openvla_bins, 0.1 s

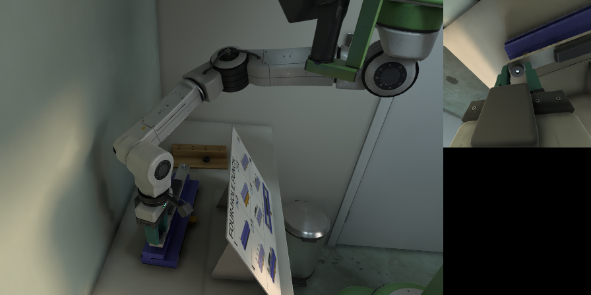R -162 216 824, -6 82 57, 32 -53 78, 35. Base. Camera 769, 5 -82 -57

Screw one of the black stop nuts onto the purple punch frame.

128 128 128 128 127 128 0 128 128 128
